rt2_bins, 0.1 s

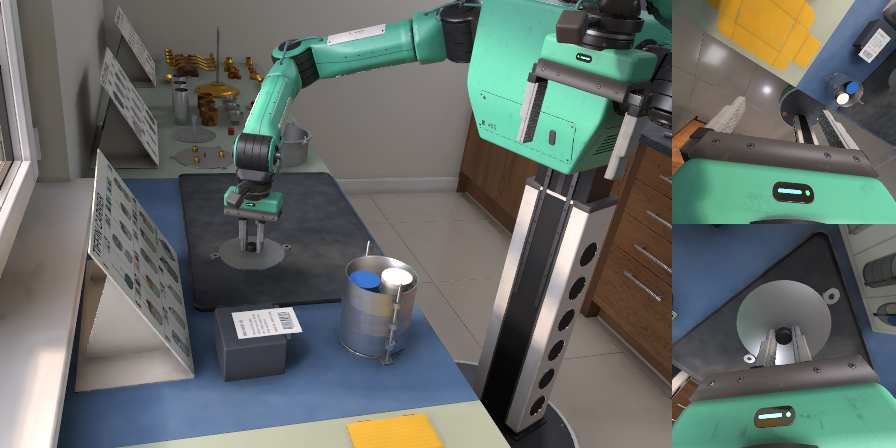R 588 -270 863, -1 1 -100, 72 -69 -1, 23. L 531 331 1287, 0 -1 -100, 0 -100 1, 110. Base. Camera 1168 691 1504, -57 -68 -46, -80 60 10

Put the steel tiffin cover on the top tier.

0 126 133 139 129 128 141 255 128 128 128 128 128 128 0 128 128 128
